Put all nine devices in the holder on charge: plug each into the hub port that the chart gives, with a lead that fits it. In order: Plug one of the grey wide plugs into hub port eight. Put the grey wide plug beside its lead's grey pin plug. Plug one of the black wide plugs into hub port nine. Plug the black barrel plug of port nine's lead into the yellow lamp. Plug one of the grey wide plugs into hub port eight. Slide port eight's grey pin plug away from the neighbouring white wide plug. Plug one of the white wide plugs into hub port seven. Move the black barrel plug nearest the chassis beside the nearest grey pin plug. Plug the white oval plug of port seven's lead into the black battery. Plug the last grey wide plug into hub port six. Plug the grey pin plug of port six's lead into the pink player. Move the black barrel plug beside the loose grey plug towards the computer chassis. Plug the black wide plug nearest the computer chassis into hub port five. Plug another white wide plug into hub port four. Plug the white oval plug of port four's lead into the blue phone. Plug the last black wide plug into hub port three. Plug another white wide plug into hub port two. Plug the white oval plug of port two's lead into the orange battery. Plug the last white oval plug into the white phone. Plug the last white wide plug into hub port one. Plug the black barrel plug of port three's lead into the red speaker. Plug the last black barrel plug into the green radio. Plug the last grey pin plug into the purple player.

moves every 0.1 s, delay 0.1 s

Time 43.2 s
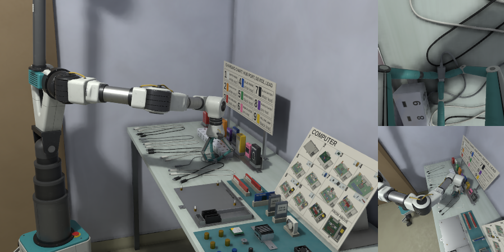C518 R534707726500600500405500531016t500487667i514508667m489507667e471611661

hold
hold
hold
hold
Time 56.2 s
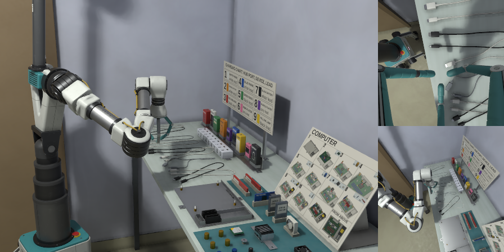C518 R466683730496600509595507470031t500478668i519511667m481511668e453646640

R487497527505450496500e512489512
R487496526505449496500e512488512
R486496525505448495500e512487512
R486496525505447495500e512486512
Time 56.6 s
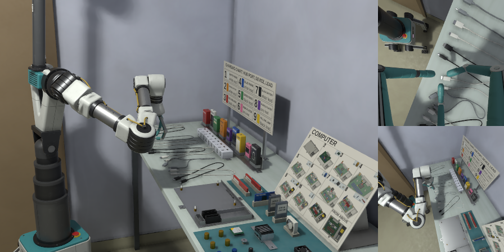C518 R462683739494599511596503526031t500478668i519511667m481511668e457644645

R486496524505446495500e512485513
R487496523504445495500e513483513
R487497521504445494500e512483512
R487497520504445494500e511482512
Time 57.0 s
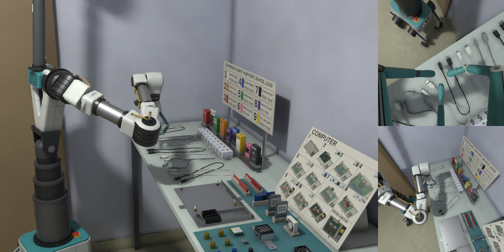C518 R458682746493599512564495577031t500478668i519511667m481511668e462639650

R487497518504445494500e510482511
R488497517504445494500e510480511
R488497515503446494500e510479511
R489497514503447494500e509479510
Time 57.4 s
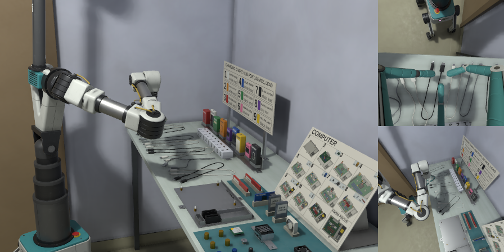C518 R455681752492599511507489599031t500478668i519511667m481511668e466634655

R490497512502448494500e509478510
R491498510502448494500e508478509
R492499509502450494500e507478508
R493499507501451494500e506478507
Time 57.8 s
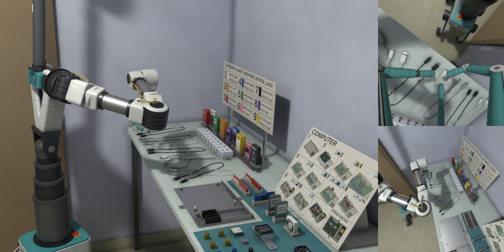C518 R452681756493599509450489586031t500478668i519511667m481511668e469627660

R494499506501453495500e505478506
R495499504500455495500e505477505
R496499503500457496500e504478504
R497499502500459496500e503479504
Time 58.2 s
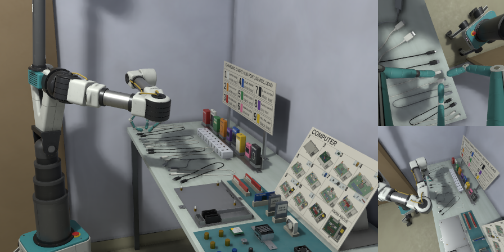C518 R451681758495600507413492548031t500478668i519511667m481511668e471619663

R498499502500461496500e502480503
R499499501500463496500e501481504
R500499500499465497500e501482503
R500499499499468497500e501483501
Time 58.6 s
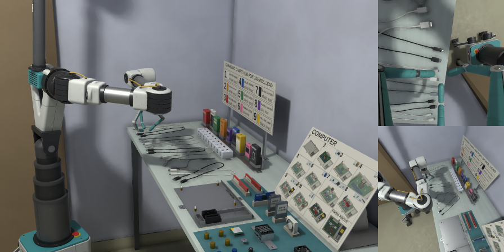C518 R450681758496600504400496506031t500478668i519511667m481511668e472613665

R501499499499471497500e500484502
R501499498499474498500e500485500
R501499498499476498500e499486501
R501499498499479498500
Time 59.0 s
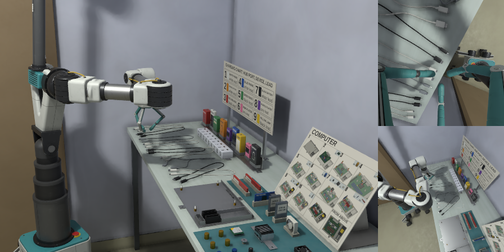C518 R451681757498600502403499474031t500478668i519511667m481511668e473607667

R501499499499481498500e500490498
R500499499499484499500
R500499499499487499500e500493498
R500499499499490499500
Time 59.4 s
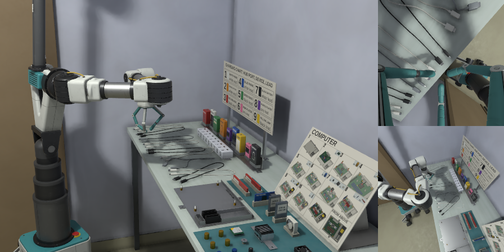C518 R452681757499600501411500454031t500478668i519511667m481511668e473603667

R500499499499493499500
hold
R499499500500498500500e499497497
hold
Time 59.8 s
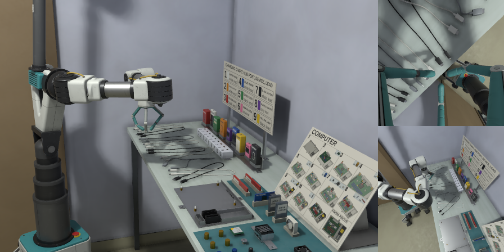C518 R452682756500600500415500447031t500478668i519511667m481511668e473602668

hold
hold
hold
R499507500t500504500i497498500m503498500
R499516500t500503499i497499499m503498499
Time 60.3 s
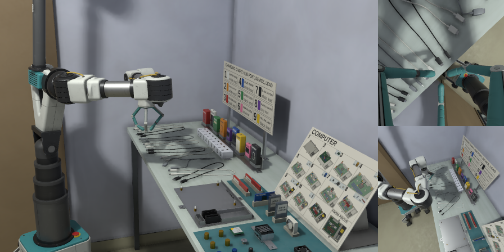C518 R452682756500600500415500447031t500478668i519511667m481511668e473601667

R499526500t500502500i498499500m502499500
R499532501t500501499i498499499m502499499
R499530500t500504498i496498498m504498498
R498524500t500501500i499499500m501499500
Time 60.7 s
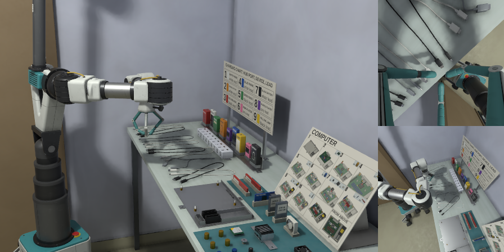C518 R452688756500600500415500447025t500481667i516509667m484509667e473605668

R498514500i500500501m499501501
R498506500500500499500
Rm499501501
hold
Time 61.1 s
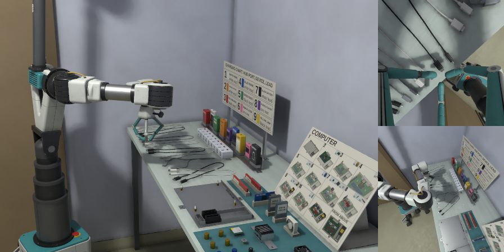C518 R452695756500600500415500447022t500483667i515508667m485509667e473608668

hold
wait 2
R505502502500499500500
R512505504500497500500
R519510506500495500500
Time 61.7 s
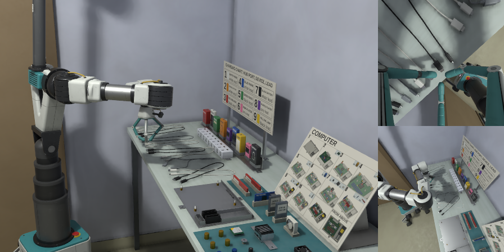C518 R453695756500600500415500447023t500483667i515509667m485509668e473609668

R522513507500494500500
R519517506500495500500
R515520505e500507502
R508520503500498499500e500507502
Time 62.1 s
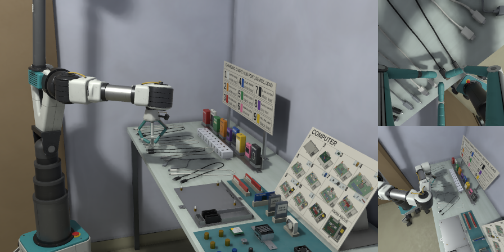C518 R459699758500600500418499442023t500483667i515509667m485509668e473610669

R504517501e500506501
R500512501
R499508500
R499505500
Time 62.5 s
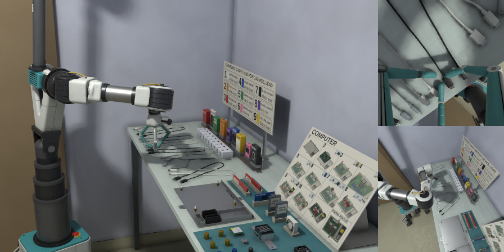C518 R462706759500600499419500441023t500483667i515509667m485509668e473612671

R499503500
hold
hold
Rt500499501
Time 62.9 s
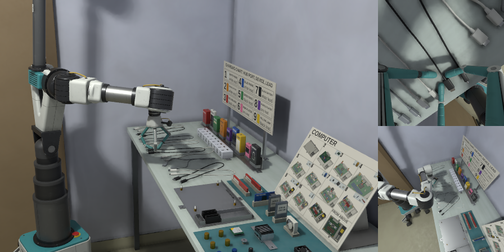C518 R462707759500600500419500441022t500483667i515509667m485509668e473613671

hold
hold
R499500500
hold
hold
Rt500498501
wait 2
Rt500504501i496498500m504497500
hold
Rm504497500
R498500500t500505500i496498500m505498500
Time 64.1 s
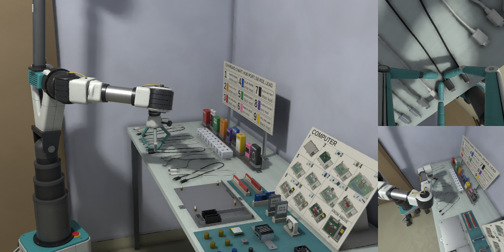C518 R462707759501600500419500441015t500486667i512507667m488507668e473613671

Rt500505500i500500501m501500499
Rt500505500
Rt500504501i500501500m499501500
Rt500504501
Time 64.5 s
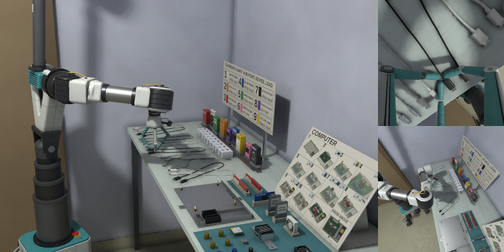C518 R462707759500600500419500441011t500492667i512506668m488506667e473613671

Rt500504501
Rt500505501
Rt500505500
Rt500505500
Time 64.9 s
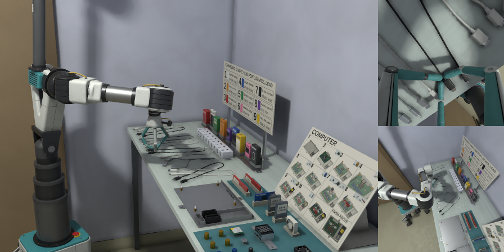C518 R462707759500600500419500441008t500498668i512507668m488507668e473613671

Rt500501499i496497498m504498498
Rt500503497i493495496m508496496
Rt500503497i492495496
Rt500503498i494496497m504498498
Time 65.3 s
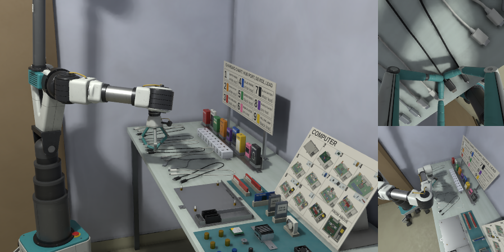C518 R462707759500600500419500441002t500500666i510507667m492505666e473613671

Rt500502499i496497498m502499499
hold
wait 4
R499495500
R499491500
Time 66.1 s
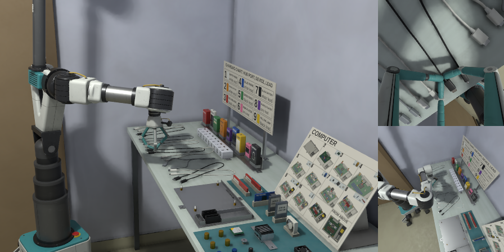C518 R462707759500600500419500441002t500500666i510507667m492504666e473613671

R499485500
R499481500t500501500i497497499m501500500
R499477501
R498475501
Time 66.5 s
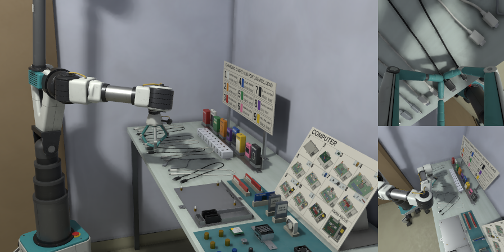C518 R462704759500600500419500441002t500499667i510506667m492505666e473612670

R498481501t500502499i496498498m502499499
hold
R499495500
hold
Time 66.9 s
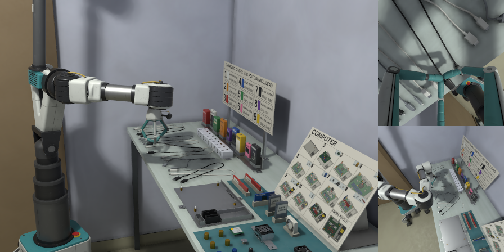C518 R462698759500600500419500441003t500499667i511506668m491505667e473609670

hold
hold
R506487500501500499500
R514476499501500497500
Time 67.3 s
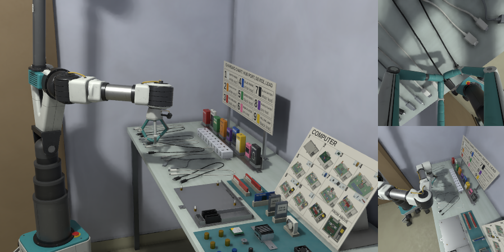C518 R462697759500600500419500441003t500499667i511506668m491505667e473609670

R527466497502500491500
R537463493503500486500
R545465491504500481500e494487475
R549469488505500479500
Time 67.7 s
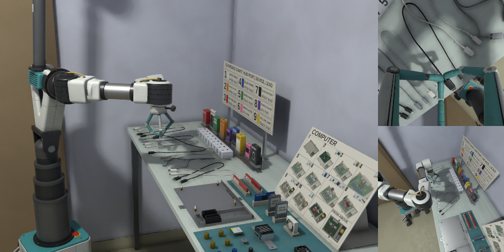C518 R472688758510599502420510441003t500499667i511506668m491505667e473606666

R549475487505500477500
R548480487505500477500
R547483488505500476500
R546485488505500476500
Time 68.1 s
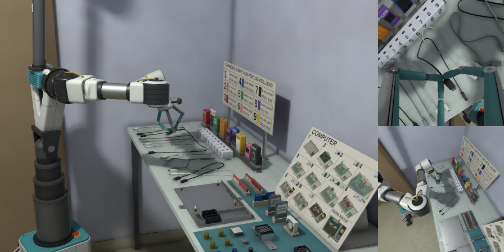C518 R490679754534594508425532442003t500499667i511506668m491505667e470604658

R545487488506500476500
R545489489506500476500
R545492488505500476500
R546493489505500476500t500503499i495497498
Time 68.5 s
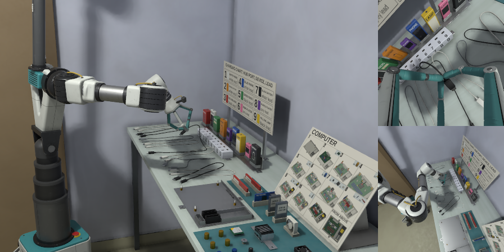C518 R507675750557581513437554445003t500499667i511506668m491505667e468607651

R547495489505499476500t500502499i496497498
R549496489506499476500i495497498m503499499
R551498488506499476500t500503498i495496497
R552501488506500476500i494496497m504498498e494512489
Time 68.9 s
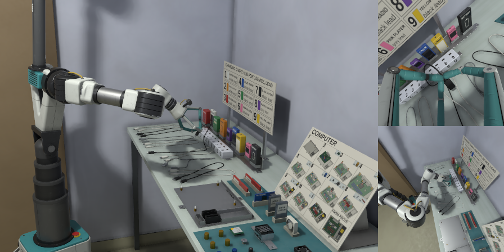C518 R524672747576562517453571448002t500499667i510506668m492505667e465611646

R555505489505500477500t500504498
R557509491505499478500
R555515494504499481500
R548519496503499486500
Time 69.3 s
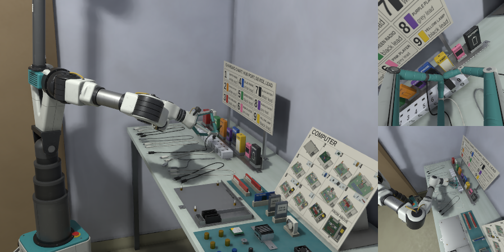C518 R544673744589541520473584453002t500500667i510506668m492504667e464615644

R536519499502499491500
R525516501
R513510502t500503498
Rt500502499i496497498m502499499
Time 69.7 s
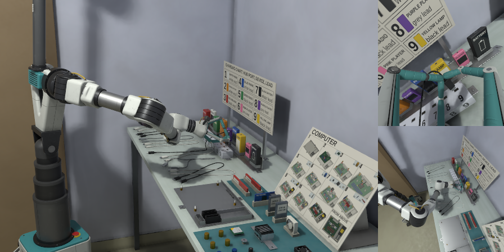C518 R556679743593531522482587454001t500500667i510506668m492505667e465620647

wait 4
R499498500
hold
hold
hold
R499498500499508501500
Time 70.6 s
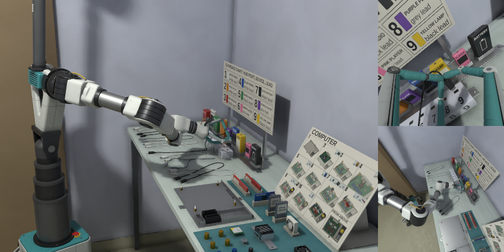C518 R557680743593531522482587454002t500500667i510506668m492505667e466621648

R500498500499516501500
R500497502498522502500e515504541
R499498501497523502500
R498497500498518501500
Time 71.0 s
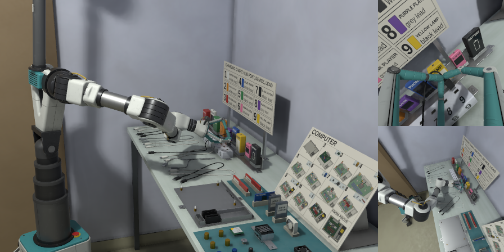C518 R558680742594532506473586457002t500500667i510506668m492505667e468622655

Rt500503498i495497497m503498499
R498498499m502499499
Rt500502499i496497498
hold
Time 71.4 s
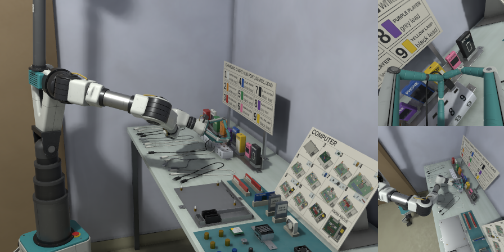C518 R558680741594533494467585459002t500500667i510506668m492505667e471622663

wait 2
R498498500499500500500
R497498500498500500500
R495498500498500501500
R495499500498500501500
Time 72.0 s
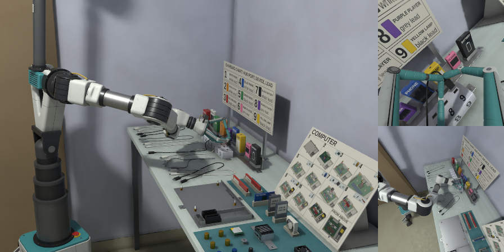C518 R558680741594533494467585459002t500500667i510506668m492505667e471622663

R496500500
R498502500
R500503501
R501503501
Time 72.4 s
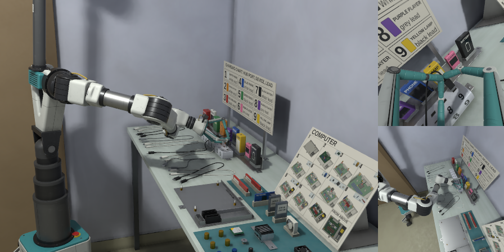C518 R557680741594534493466584457002t500500667i510506668m492505667e471622663

R502503501
R502504501
R502504501
R501504501
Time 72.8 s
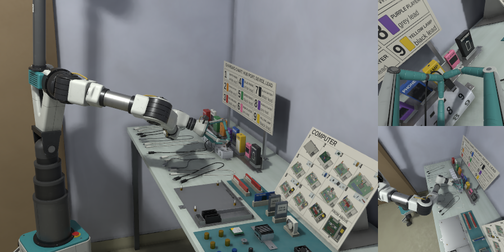C518 R558682741594534493466584457002t500500667i510506668m492505667e471623664

R500503501
hold
R499501500
R499502500
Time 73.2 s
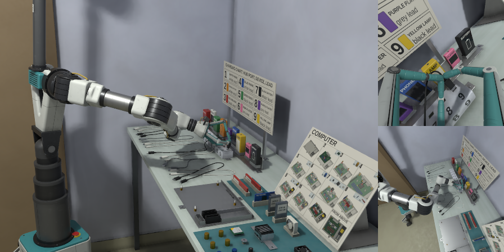C518 R558683742594534493466584457002t500500667i510506668m492505667e471624665

R498503500
hold
Rt500503498i495498497
Rt500504498m503499499
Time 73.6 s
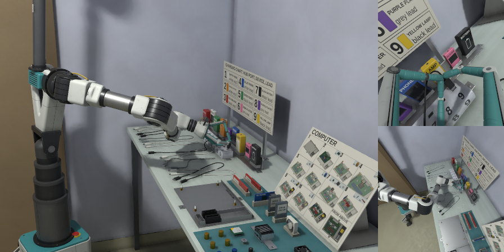C518 R558684742594534493466584457002t500499668i510505668m492504667e471624665

Rt500504497i494497496m504499498
Rt500505497m504498498
Ri493497496
R498501499500501502500m505498497
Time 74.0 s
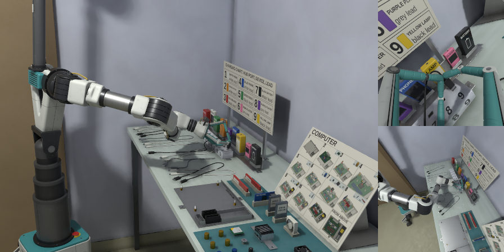C518 R558684742594534493466584457001t500499667i510505668m492504667e471624665

R496502499501502505500
R495502499502503508500
R494502499503503509500
R494503498503503509500t500505497
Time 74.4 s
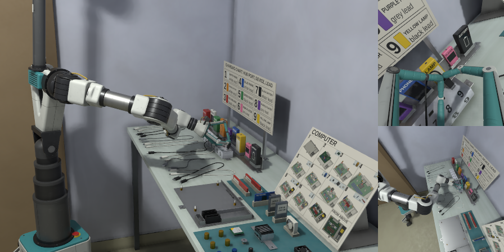C518 R558684741591540492461582460001t500499667i511504668m493504666e471623665

R494504499503503509500
R494504499503503509500
R495505499503503509500
R496506499
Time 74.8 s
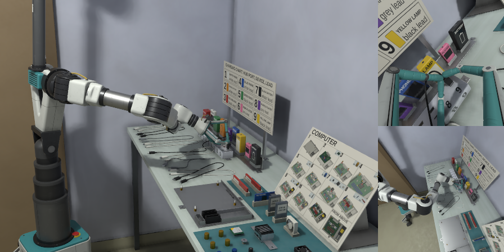C518 R556686741587549490451580464002t500499667i512503668m493504666e471622664

R497508499502501504500
R497510499
R497512499
R497513498
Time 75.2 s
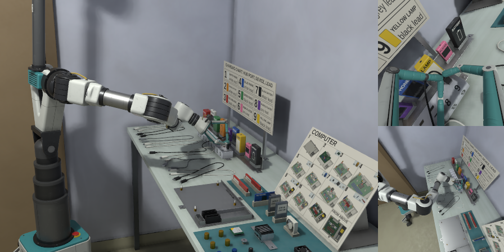C518 R555687741584553491447578467002t500499667i513502668m492503666e471621664

R498514498
R498514498
R499512498
R499512497
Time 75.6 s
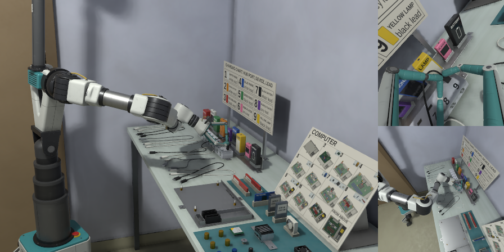C518 R555688741584553491447578467003t500498667i514501668m492502665e471622664

hold
R499511497
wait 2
R499505499t500505498i491500496m504501499
R499501500500500500500t500496500i496502498m500504501
